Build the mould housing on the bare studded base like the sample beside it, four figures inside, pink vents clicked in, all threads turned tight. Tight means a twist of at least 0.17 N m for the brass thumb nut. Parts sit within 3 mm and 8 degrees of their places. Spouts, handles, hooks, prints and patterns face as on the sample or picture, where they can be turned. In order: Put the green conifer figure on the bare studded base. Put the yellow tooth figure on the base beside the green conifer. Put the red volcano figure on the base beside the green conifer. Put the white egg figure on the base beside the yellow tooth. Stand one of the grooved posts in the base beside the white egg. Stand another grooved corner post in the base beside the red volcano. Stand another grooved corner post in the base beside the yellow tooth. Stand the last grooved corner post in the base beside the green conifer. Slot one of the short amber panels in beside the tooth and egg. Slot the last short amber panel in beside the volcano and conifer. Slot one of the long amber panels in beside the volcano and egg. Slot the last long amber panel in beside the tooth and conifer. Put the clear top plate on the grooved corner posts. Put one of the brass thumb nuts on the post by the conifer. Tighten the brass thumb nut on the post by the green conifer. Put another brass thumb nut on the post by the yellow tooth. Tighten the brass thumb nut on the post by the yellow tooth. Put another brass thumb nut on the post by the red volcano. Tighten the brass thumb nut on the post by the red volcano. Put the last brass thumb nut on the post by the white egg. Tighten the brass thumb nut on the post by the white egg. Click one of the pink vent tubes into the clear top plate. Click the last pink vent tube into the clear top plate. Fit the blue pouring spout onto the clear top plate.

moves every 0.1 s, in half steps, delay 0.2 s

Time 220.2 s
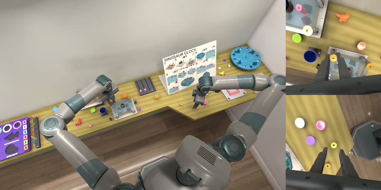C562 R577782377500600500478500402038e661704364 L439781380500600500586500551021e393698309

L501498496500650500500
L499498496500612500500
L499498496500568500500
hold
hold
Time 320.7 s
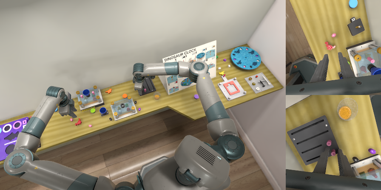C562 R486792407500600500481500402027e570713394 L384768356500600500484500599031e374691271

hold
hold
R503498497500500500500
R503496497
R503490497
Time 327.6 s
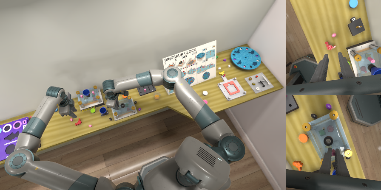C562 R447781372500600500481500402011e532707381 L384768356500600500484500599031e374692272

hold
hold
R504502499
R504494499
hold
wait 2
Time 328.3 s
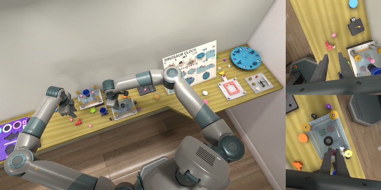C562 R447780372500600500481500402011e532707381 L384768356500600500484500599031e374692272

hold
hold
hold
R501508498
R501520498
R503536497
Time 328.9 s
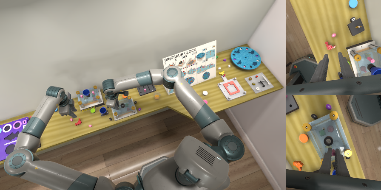C562 R447780372500600500481500402011e532706381 L384768356500600500484500599031e374692272

R504546499
R504550499
R504548499
R504530499
R504512499
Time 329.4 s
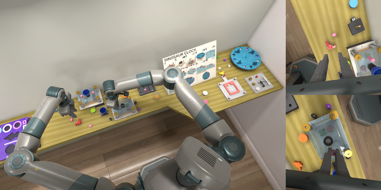C562 R447781372499600501481501402011e532707381 L384767356500600500484500599031e374692272

R504506499
hold
hold
hold
hold
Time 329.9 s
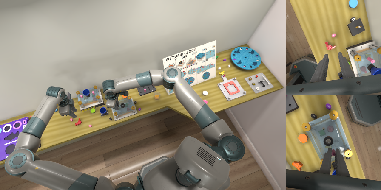C562 R447781372500600500481500402011e532707381 L384768356500600500484500599031e374692272

hold
R504500499
R504494499
hold
hold
hold
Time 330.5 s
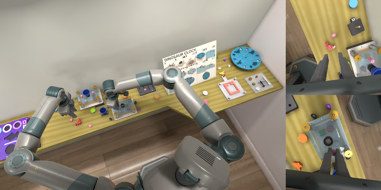C562 R447781372500600500481500402011e532707381 L384768356500600500484500599031e374692272

R504494499500500500516
R504496499
hold
R501496498
R501480498
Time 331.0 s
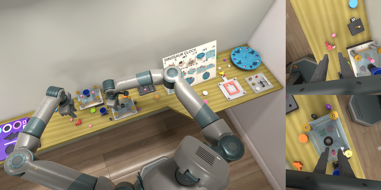C562 R447780372500600500481500402027e532707381 L384767356500600500484500599031e374691271

R504458501
R518436517
R535424539
R557440568
R578462589
R591484600
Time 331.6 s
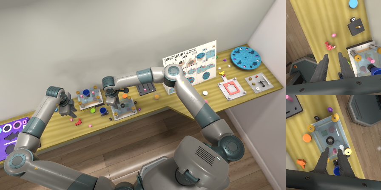C562 R450772375500600500481500402027e536701383 L384768356500600500484500599031e374692272

R601494603
R608498599
R612498593
R619498587
R621502582e604498525
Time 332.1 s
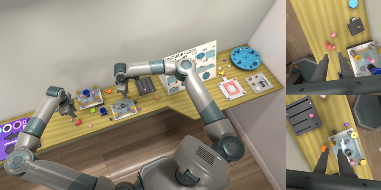C562 R465769392500600500481500402027e551700389 L384768356500600500484500599031e374692272

R616518571
R602538561
R573552540
R545558524
R522544510
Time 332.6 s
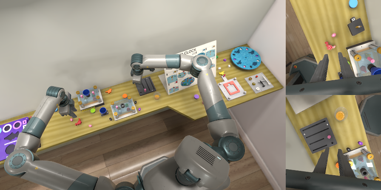C562 R488772408500600500481500402027e574702394 L384768356500600500484500599031e374692271

hold
hold
hold
hold
R511516496
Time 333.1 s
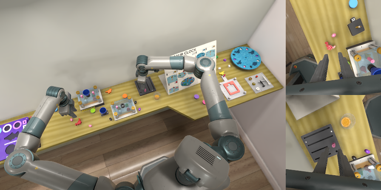C562 R492779410500600500481500402027e576705395 L384768356500600500484500599031e374692271

R515536495
R518558497
R514566498
R510562499
R506548498
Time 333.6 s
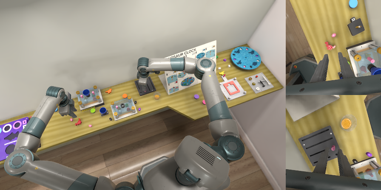C562 R494785410500600500481500402027e577709395 L384768356500600500484500599031e374692271

R504528499
hold
R501504498
hold
hold
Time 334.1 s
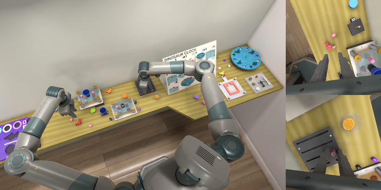C562 R494792410500600500481500402027e578713395 L384768356500600500484500599031e374692271

hold
R504498499501500502473
R504498501
hold
R502498499500500500500
R501496498
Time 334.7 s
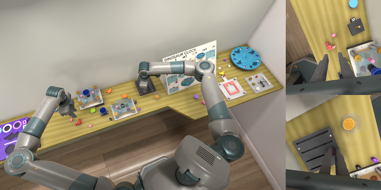C562 R494792410500600500481500402011e578713395 L384768356500600500484500599031e374692271

R501490498
R501472498
R500450494
R494424479
R483410457
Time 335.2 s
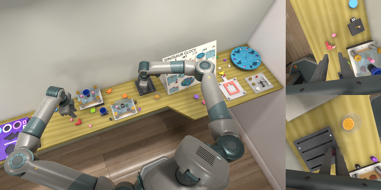C562 R494790410500600500481500402011e578712395 L384768356500600500484500599031e374692271

R462422426
R442446399
R423468386
R410480383
R398484391
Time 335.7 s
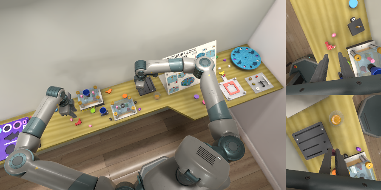C562 R486776397500600500481500402011e572704394 L384768356500600500484500599031e374692271

R394490401
R412504425
R439518450
R467520475
R486514488
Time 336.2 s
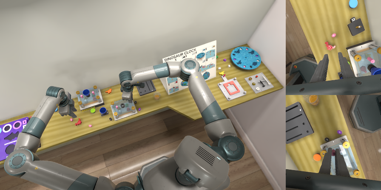C562 R469775381500600500481500402011e555703391 L384768356500600500484500599031e374692271

hold
hold
hold
hold
R502500499
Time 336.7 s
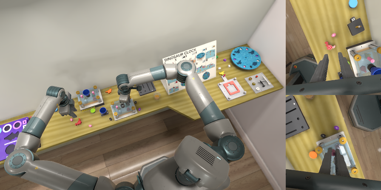C562 R466778378500600500481500402011e550705389 L384768356500600500484500599031e374692271

R502504499
R502506499
R504508499
R504510499
R504510499
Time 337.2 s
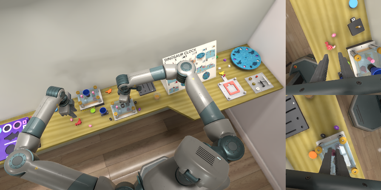C562 R466779378500600500481500402011e550706389 L384768356500600500484500599031e374692271

R504510499e493502498
R502508499
R502506499
hold
R502502499500500500500
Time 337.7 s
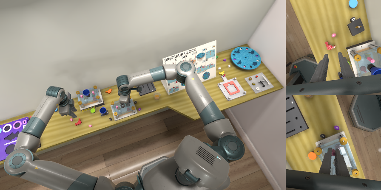C562 R466781378500600500481500402011e550706389 L384768356500600500484500599031e374691271

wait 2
R504508499
R504516499
R504524499
R504532499
hold
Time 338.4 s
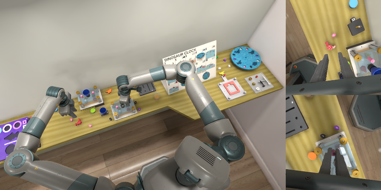C562 R466781378500600500481500402011e550706389 L384768356500600500484500599031e374691272

hold
R504522499
R504512499
R504510499
hold
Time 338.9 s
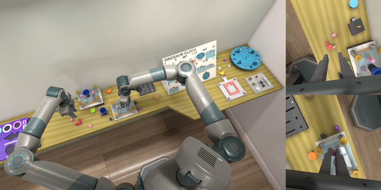C562 R466781378500600500481500402011e550706389 L384768356500600500484500599031e374692272

hold
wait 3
R504502499
R504496499
R504494499
hold
